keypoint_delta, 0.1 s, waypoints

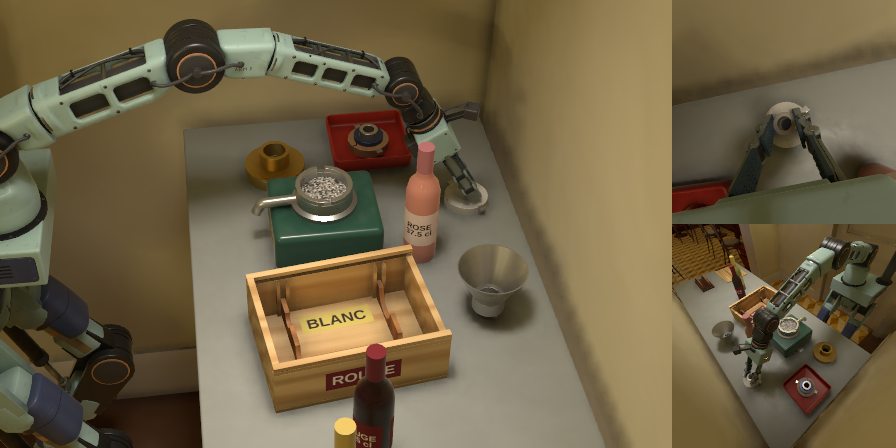R 249 1330 1570, 48 87 10, 20 0 -98, 33. Base. Camera 1373, 0 67 74, 100 -1 0

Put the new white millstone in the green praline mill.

R497480500505500471492500534 B500500500
